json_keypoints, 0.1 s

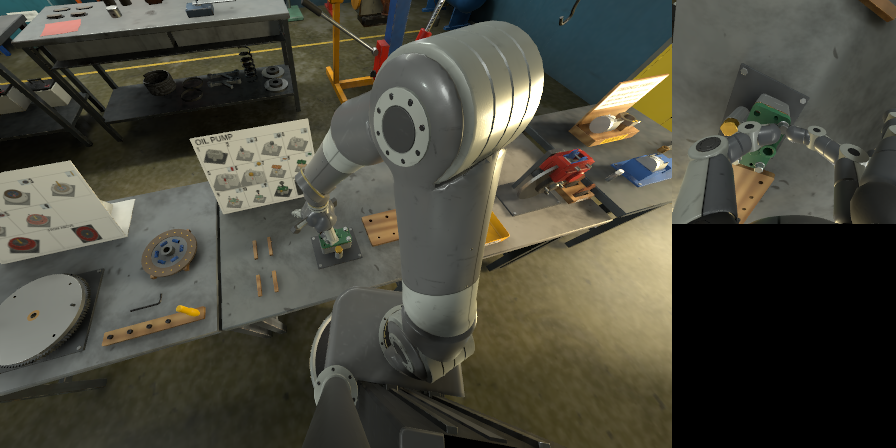R 366 268 84, 0 0 -100, 68 74 0, 6, tips 0 -16 158, 30 124 157, 0 13 161, -30 124 157. Base. Head 8 60. Camera 6 166 790, 50 7 -87, 14 -99 0
{"arm": {"points": [366.0, 267.5, 203.7, 357.2, 258.5, 83.7, 374.6, 277.4, 83.7], "thumb": [0.0, -16.4, 158.4], "index": [30.3, 124.3, 156.9], "middle": [0.0, 12.6, 160.5], "ring": [-30.3, 124.2, 157.1]}, "base": [0.0, 0.0, 0.000], "head": [0.139, 1.047]}

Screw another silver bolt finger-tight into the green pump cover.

{"arm": {"points": [366.1, 267.9, 203.4, 357.5, 259.9, 83.4, 374.5, 276.8, 83.4], "thumb": [0.0, -15.4, 157.4], "index": [30.3, 123.5, 157.6], "middle": [0.0, 9.6, 158.5], "ring": [-30.3, 123.3, 158.1]}, "base": [0.1, 0.1, 0.000], "head": [0.139, 1.045]}
